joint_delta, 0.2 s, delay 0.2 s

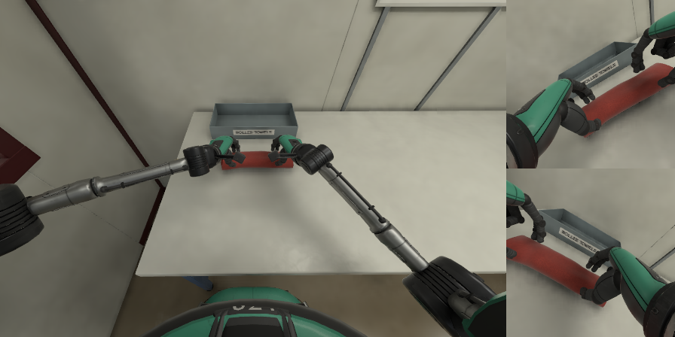R joints 23 26 -33 103 12 -50 39, 567 -86 869, 29 25 -93, 95 8 31, 42, tips 15 18 124, 24 75 126, 7 76 126, -10 40 66, -21 39 60. L joints 59 44 -81 103 10 -46 83, 560 66 870, 28 -25 -93, -95 9 -31, 42, tips 15 -18 124, 24 -75 126, 6 -75 125, -10 -41 66, -21 -40 59. Torso joints 290. Base. Head 0 46. Camera 114 0 1341, 64 0 -77, 0 -100 0

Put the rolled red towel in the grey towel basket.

R500496499494495499501502t500499500i500501500m500500500r500500500l500500500 L495499500495492506502502t500501500i500499500m500500500r500500500l500500500 B500500500
